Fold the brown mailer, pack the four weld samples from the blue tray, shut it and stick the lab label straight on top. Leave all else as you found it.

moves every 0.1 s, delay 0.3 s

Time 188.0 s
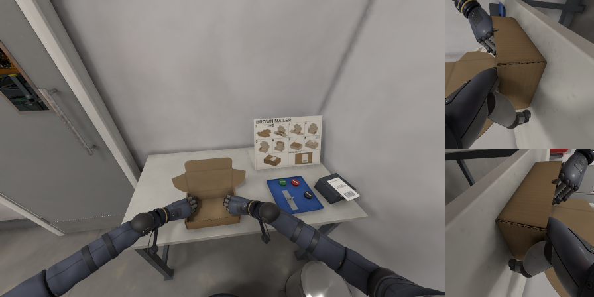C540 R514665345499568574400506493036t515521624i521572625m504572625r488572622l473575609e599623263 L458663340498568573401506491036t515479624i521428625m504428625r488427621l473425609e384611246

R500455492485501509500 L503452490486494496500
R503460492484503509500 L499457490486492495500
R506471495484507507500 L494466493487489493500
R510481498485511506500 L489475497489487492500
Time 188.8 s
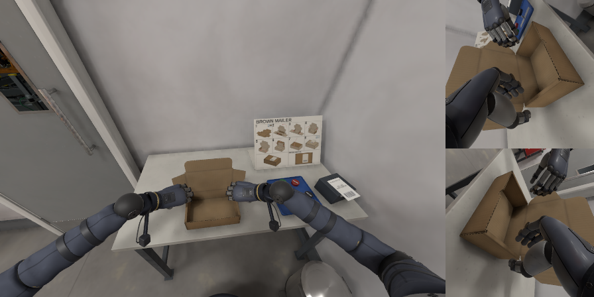C540 R516645340492586551400490501036t515521624i521572625m504572625r488573622l473575609e606614270 L457642334496586552404511473036t515479624i521428625m504428625r488427621l473425609e380605247

R514495501488514504500 L484484499492485493500
R514496501488514504500 L484484499493485492500
R515496500488515504500 L484485498493485492500
R516495500488515504500 L483485498492485492500
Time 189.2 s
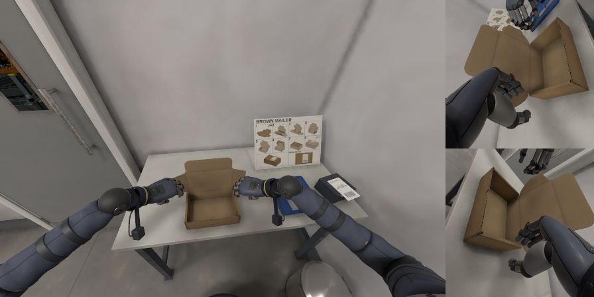C540 R522641339494594535404485524036t515521624i521572625m504572625r488572622l473575609e607614268 L450634333497592539414518451036t515479624i521428625m504428625r488427621l473425609e377603245

R515495500488514504500 L483484498492486493500
R514496500488513504500 L484484499492486493500
R509498500493508502500 L483484499492485492500
L484485499493486493500
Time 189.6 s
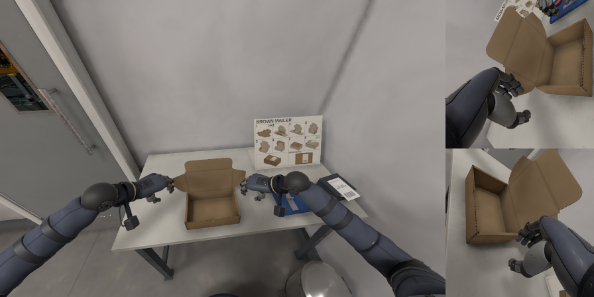C540 R529640339493598518413485547036t515521624i521572625m504572625r488573622l473575609e609613266 L443627331500596528430520431036t515479624i521428625m504428625r488427621l473425609e375600242

R500500500500500500500 L490491499495491496500
hold
R500500500 L500500500500500500500
hold
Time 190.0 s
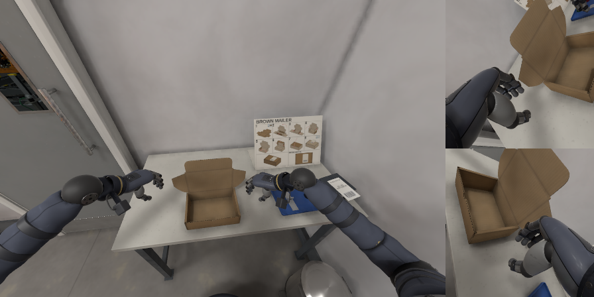C540 R534638338491599506422489561036t515521624i521572625m504572625r488572622l473575609e610613265 L435620330507598516452518414036t515479624i521428625m504428625r488427621l473425609e372596240

hold
Rt500496501i501505502m500502501r500499499
Rt500486502i501513502m501511502r500487493l501494499
Rt500476501i502525501m501523502r501473477l504477490
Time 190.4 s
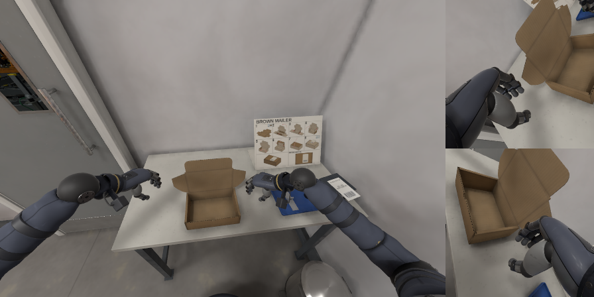C540 R534638338491599506422489561036t515521624i521572625m504572625r488573622l473575609e610613265 L434619330508599515454517413036t515479624i521428625m504428625r488427621l473425609e372596240

Rt500475499i502525498m502527500r502471458l506466472
Rt500480497i502517497m502523498r502483456l505474458
Ri501508497r501496470l501489465
Rr500500487l500499480
